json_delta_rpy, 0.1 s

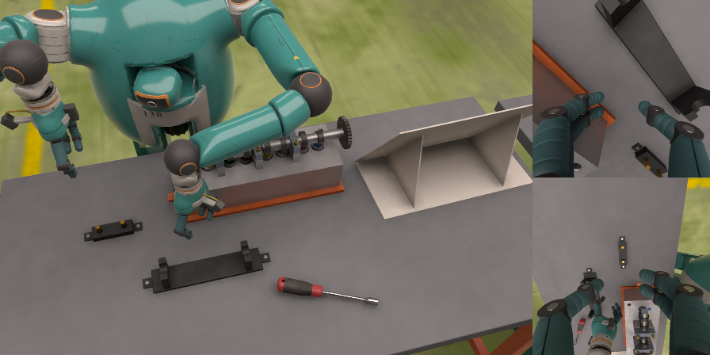R 376 -203 287, 0 0 -100, -100 1 0, 49, tips 0 -33 145, 12 33 146, -12 33 146. L 444 11 70, 0 0 -100, 71 -70 0, 47, tips 0 33 145, 12 -31 146, -12 -32 147. Base. Camera 1065 31 991, -61 14 -78, 24 97 -1

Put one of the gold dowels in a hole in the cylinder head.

{"base": {"forward": 0.1, "left": -15.6, "turn_left": 1.4}}
